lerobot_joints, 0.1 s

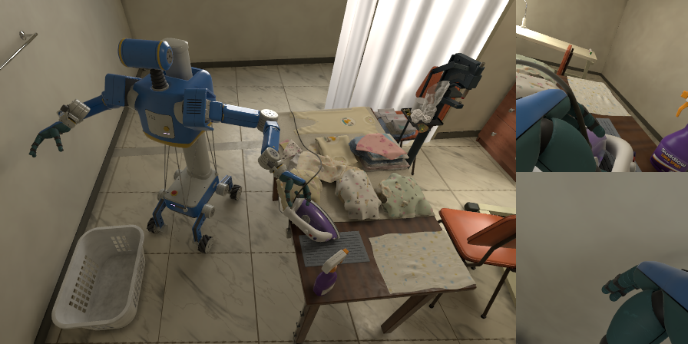R joints 34 61 -10 143 27 -97 140, 547 -228 1024, 80 47 -37, 47 -88 -10, 96, tips 15 -12 123, 21 106 124, 4 106 125. L joints -46 64 52 107 21 -59 134, 334 796 919, 79 39 -48, 43 -90 -1, 34, tips 15 -13 125, 15 -81 125, 6 -43 74. Torso joints 440. Base. Camera 1040 904 1837, -64 -25 -73, -37 93 0
{"right_j1.pos": 34.2, "right_j2.pos": 61.2, "right_j3.pos": -9.6, "right_j4.pos": 142.5, "right_j5.pos": 27.2, "right_j6.pos": -96.6, "right_j7.pos": 139.6, "right_grip.pos": 100, "right_thumb_x.pos": 15.0, "right_thumb_y.pos": -12.0, "right_thumb_z.pos": 123.1, "right_index_x.pos": 21.2, "right_index_y.pos": 105.6, "right_index_z.pos": 124.3, "right_middle_x.pos": 4.0, "right_middle_y.pos": 106.3, "right_middle_z.pos": 125.3, "left_j1.pos": -46.3, "left_j2.pos": 63.7, "left_j3.pos": 51.6, "left_j4.pos": 106.6, "left_j5.pos": 21.2, "left_j6.pos": -58.6, "left_j7.pos": 134.1, "left_grip.pos": 36, "left_thumb_x.pos": 15.3, "left_thumb_y.pos": -12.9, "left_thumb_z.pos": 124.7, "left_index_x.pos": 14.9, "left_index_y.pos": -80.7, "left_index_z.pos": 124.9, "left_middle_x.pos": 6.0, "left_middle_y.pos": -43.4, "left_middle_z.pos": 73.8, "t1.pos": 440.0, "forward.pos": 0.0, "left.pos": 0.0, "turn_left.pos": 0.0}

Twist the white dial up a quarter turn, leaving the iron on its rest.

{"right_j1.pos": 34.0, "right_j2.pos": 61.3, "right_j3.pos": -9.2, "right_j4.pos": 142.6, "right_j5.pos": 27.4, "right_j6.pos": -96.4, "right_j7.pos": 139.5, "right_grip.pos": 100, "right_thumb_x.pos": 15.0, "right_thumb_y.pos": -12.0, "right_thumb_z.pos": 123.1, "right_index_x.pos": 21.2, "right_index_y.pos": 105.6, "right_index_z.pos": 124.3, "right_middle_x.pos": 4.0, "right_middle_y.pos": 106.3, "right_middle_z.pos": 125.3, "left_j1.pos": -47.8, "left_j2.pos": 60.2, "left_j3.pos": 54.8, "left_j4.pos": 112.8, "left_j5.pos": 21.6, "left_j6.pos": -62.3, "left_j7.pos": 132.4, "left_grip.pos": 35, "left_thumb_x.pos": 15.5, "left_thumb_y.pos": -13.0, "left_thumb_z.pos": 124.7, "left_index_x.pos": 14.9, "left_index_y.pos": -80.8, "left_index_z.pos": 124.9, "left_middle_x.pos": 6.1, "left_middle_y.pos": -42.8, "left_middle_z.pos": 72.1, "t1.pos": 439.5, "forward.pos": 0.0, "left.pos": 0.3, "turn_left.pos": 0.0}
